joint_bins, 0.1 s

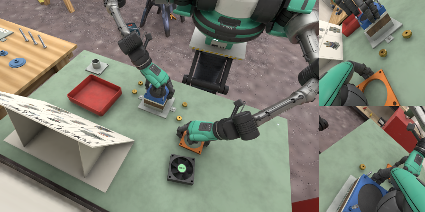R joints 83 73 -81 114 112 -61 -52, 425 -197 898, 1 0 -100, 9 100 0, 80, tips 15 0 124, 24 96 125, 6 95 125, -10 40 66, -21 39 59. L joints 86 23 -89 69 112 -59 -60, 550 -12 834, 2 -1 -100, 9 100 -1, 83, tips 15 2 125, 24 -96 126, 7 -96 125, -10 -42 56, -22 -41 51. Torso joints 224. Camera 878 -85 1421, -59 -13 -80, -30 95 7

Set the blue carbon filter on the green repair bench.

128 128 128 128 128 128 128 174 128 135 129 127 125 128 128 125 128 128 128 125 127 128 126 128 128 128 128 128 127 128 231 128 130 128 128 126 128 128 126 128 128 128 128 128 128 128 128
